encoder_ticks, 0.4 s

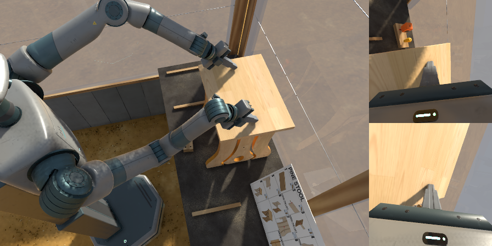R joints 39 -11 15 106 160 94 83, 759 -311 1198, 69 -20 -70, 67 -19 72, 0. L joints 107 -3 -144 63 90 -18 151, 887 -43 1198, 65 -27 -71, 65 -27 71, 0. Torso joints 936. Base. Camera 255 -568 2099, 25 41 -88, 80 -59 -5
2488,1925,2214,3256,3871,3116,2991,0,3269,2017,404,2770,3069,1847,3765,0,936,0,0,2048

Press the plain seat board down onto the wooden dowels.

2471,1929,2223,3206,3879,3077,3002,1,3194,2026,462,2703,3074,1812,3685,0,933,0,0,2048
